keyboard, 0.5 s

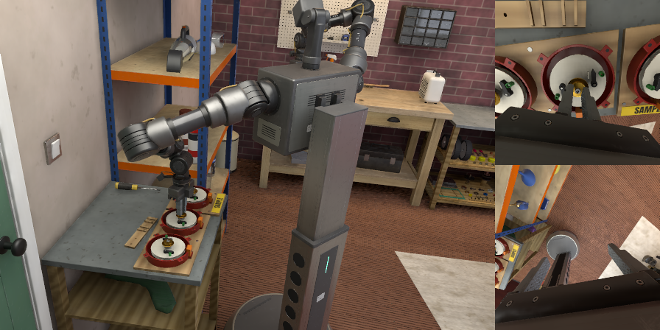R 282 497 1943, 0 100 0, 77 0 64, 110. L -195 871 1346, 0 100 0, 45 0 90, 16. Base. Camera 949, 3 44 90, 100 -7 0

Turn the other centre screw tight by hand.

L> e1 x9
